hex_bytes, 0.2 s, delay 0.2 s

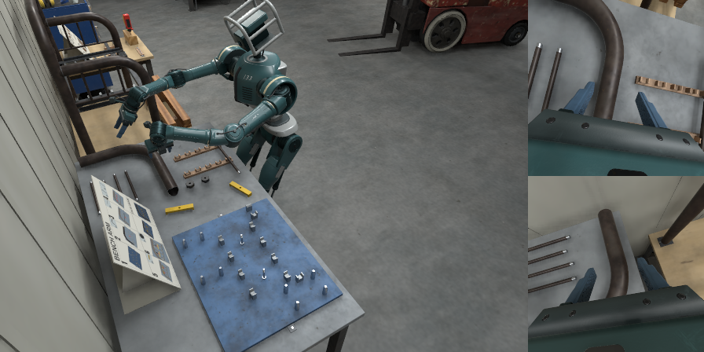R -712 963 1412, -57 78 -26, -42 0 91, 74. L -482 981 1263, -24 86 45, 87 -1 49, 74. Base. Camera 1100, -1 67 75, 100 1 0

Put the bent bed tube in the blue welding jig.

7A07E78D580080080053C7B67EB88F80080080053C800800800
